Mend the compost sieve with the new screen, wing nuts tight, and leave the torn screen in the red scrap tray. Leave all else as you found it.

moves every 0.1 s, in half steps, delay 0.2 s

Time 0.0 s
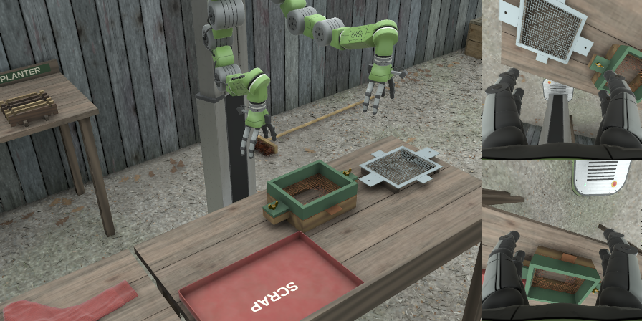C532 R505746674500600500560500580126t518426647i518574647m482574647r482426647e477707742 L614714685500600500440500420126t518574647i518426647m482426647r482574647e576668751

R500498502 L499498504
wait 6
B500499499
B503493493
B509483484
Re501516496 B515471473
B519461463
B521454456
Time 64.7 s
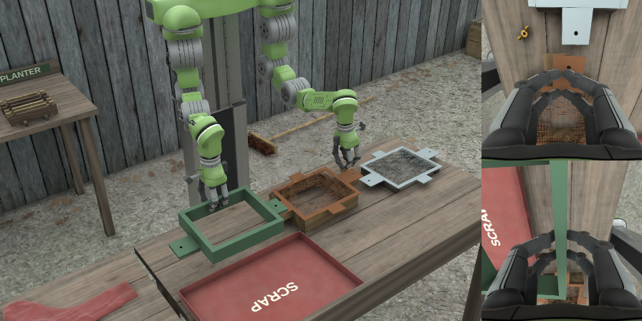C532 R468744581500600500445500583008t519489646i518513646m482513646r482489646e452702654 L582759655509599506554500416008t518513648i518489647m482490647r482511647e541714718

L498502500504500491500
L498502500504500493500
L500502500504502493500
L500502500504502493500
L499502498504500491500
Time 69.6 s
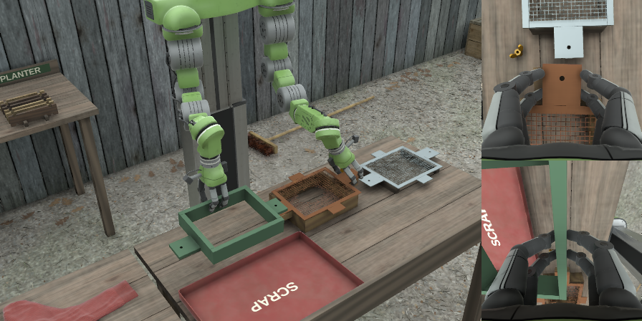C532 R467744581500600500445500583008t518489646i518513646m482513646r482489646e452702654 L586769653539589524550501414055t518536646i518465647m482465647r482535647e537718711

L500494502497500505500
L499494504497500505500t500497500i500505499m500504500r500496499
L501492504497500505500t500495499i500508498m500507499r500493498
L501490502497500505500t500494499i500509498m500508499r500491498
L500490502497500505500t500495499i500508499m500507499r500492498
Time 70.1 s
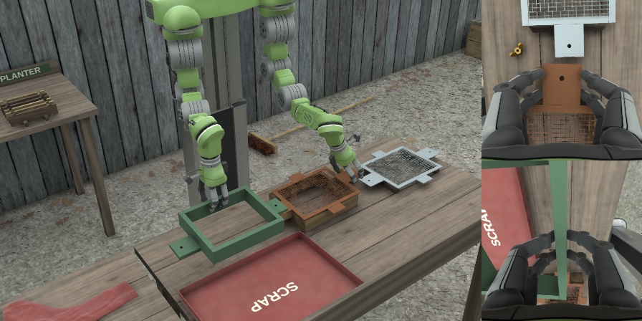C532 R467744581500600500445500583008t518489646i518513646m482513646r482489646e452702654 L586768653535591522550501414055t519536647i518465647m482464647r482536647e538717712

L500488502497500505500i500507500m500506499r500493499
L501488502496500507500t500496500i500506500m500505499r500494499
L501488504496500507500i500507500m500506499
L499490504497500505500t500495500i500509499m500508498r500492498
L500494502497500503500i500510499m500511498r500490498
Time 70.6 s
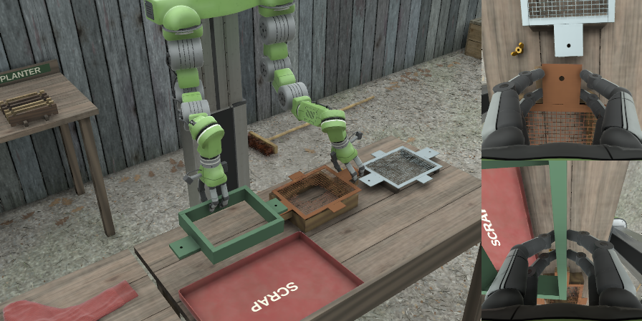C532 R467744581500600500445500583008t518489646i518513646m482513646r482489646e452702654 L586766653531593520550502414055t519535646i518465646m482463647r482536647e539716712

L500496502497500503500t500493500
Lt500494499m500510498
Li500508499m500508498r500491498
Lt499496499i500506499m500506498r500493498
Lt499495500i500508499m500509498r500490498
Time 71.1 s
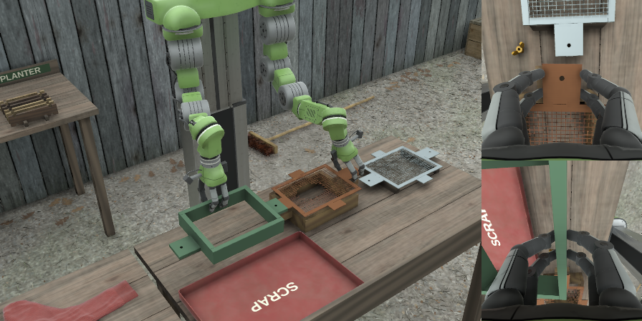C532 R468744581500600500445500583008t518489646i518513646m482513646r482489646e452702654 L586765653529594519550501414054t519535646i518466646m482464647r482536647e539716713

Lt500487498i500520496m500522495r500478494
L499496504t500476494i500533490m500536488r500465488
L499494504t500471491i500540485m500542484r500459483
Lt500475493i500535488m500537487r500464487
L498494501t500485496i500527492m500526493r500473492
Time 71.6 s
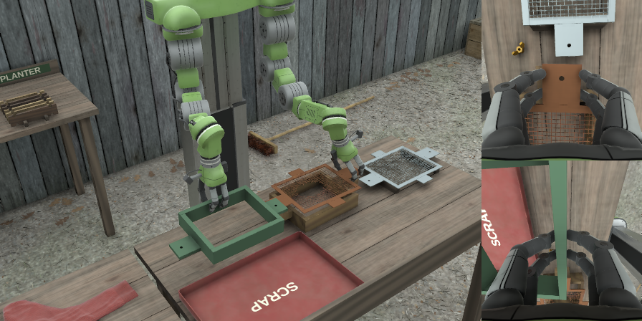C532 R468744581500600500445500583008t518489646i518513646m482513646r482489646e452702654 L586765653530594519550501414050t519533646i518468646m482465647r482533646e539716713

L498492501t500491498i500519495m500516497r500483496
L500488502497500503500t500495499i500514497m500510498r500488498
L499486504497500505500t500498500i500509499m500507499r500492499
L499484504497500505500t499500500i500506499m500504499r500494499
L501482504497500505500t499501501i500504500m500503499r500495499
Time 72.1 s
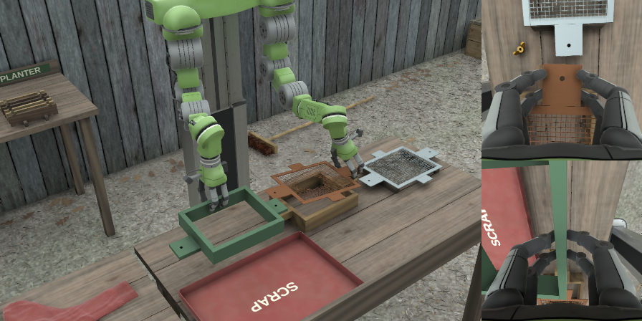C532 R467744581500600500445500583008t518489646i518513646m482513646r482489646e452702654 L585764653529594518550501413045t519530645i518469646m482467646r482533646e539715713

L501482504t499502501i500501500m500502499r500496499
L501482502497500505500t500503501i500500501m500501499r500497499
L500484502m500501500r500497499
L500484502t500504501i500499500m500501500r500497499
L499488504499498504500t500503501i500499500
